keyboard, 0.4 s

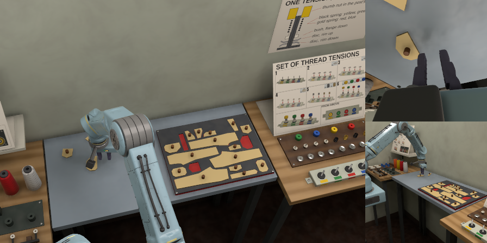R -230 1294 867, 0 100 0, 100 0 2, 21. Base. Camera 1343, 4 78 63, 100 -5 0

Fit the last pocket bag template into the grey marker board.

> a42 f10 s2 q1
